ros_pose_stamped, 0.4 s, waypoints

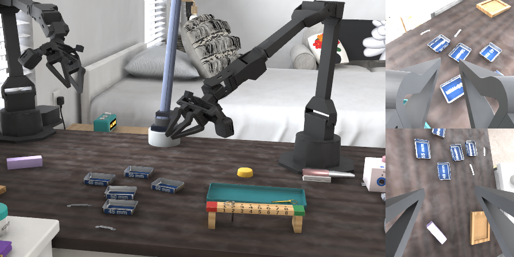R 313 -146 945, 34 46 -82, 92 0 39, 66. L 377 143 863, 60 -54 -59, -67 -74 -1, 24. Camera 1508 486 1203, -93 -24 -26, -26 97 2
right_pose: {position: {x: 0.3125, y: -0.1462, z: 0.9452}, orientation: {x: -0.639, y: -0.707, z: -0.301, w: 0.030}}
right_gripper: {position: 0.0660}
left_pose: {position: {x: 0.3768, y: 0.1427, z: 0.8627}, orientation: {x: 0.832, y: -0.322, z: 0.424, w: 0.158}}
left_gripper: {position: 0.0237}

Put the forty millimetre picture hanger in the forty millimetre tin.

right_pose: {position: {x: 0.3127, y: -0.1464, z: 0.9452}, orientation: {x: -0.639, y: -0.707, z: -0.301, w: 0.029}}
left_pose: {position: {x: 0.4318, y: 0.0549, z: 0.7901}, orientation: {x: 0.771, y: -0.513, z: 0.308, w: 0.218}}
left_gripper: {position: 0.0189}
